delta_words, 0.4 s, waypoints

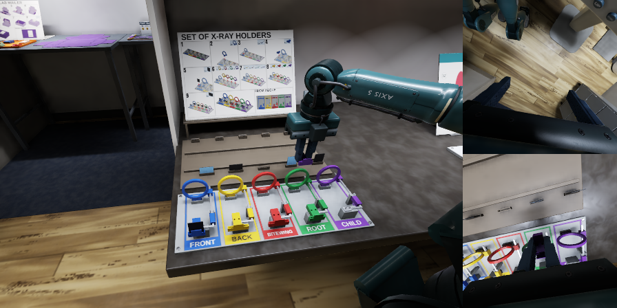R 189 358 464, 0 100 2, 99 0 15, 17. L -455 222 -47, 0 100 0, -87 0 -49, 110. Base. Head -29 37. Camera 464, 0 60 80, 100 0 0

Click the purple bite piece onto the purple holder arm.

R right 59 down 7 near 62 tipnear 1 close 17 L right 0 B500500500 E501500
